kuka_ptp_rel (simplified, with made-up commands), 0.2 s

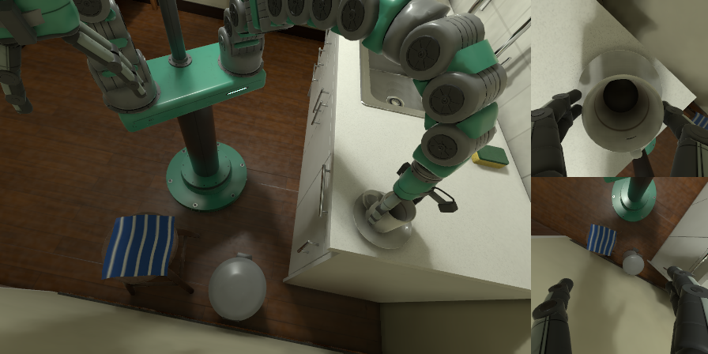R joints 4 1 3 17 -5 36 -87, 455 -279 1224, 0 0 -100, 16 99 0, 126, tips 0 -75 146, 12 74 147, -12 74 147. L joints -5 19 3 6 -3 29 86, 825 204 980, 17 -1 -98, -7 -100 0, 104, tips 0 61 145, 12 -60 147, -12 -60 147. Camera 808 -222 1495, -36 33 -87, 53 84 11

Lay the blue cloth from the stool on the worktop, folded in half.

L: PTP_REL {A1 0.02, A2 -0.13, A3 -0.07, A4 -0.96, A5 0.02, A6 1.42, A7 -0.07}
L: GRIP(104.8)
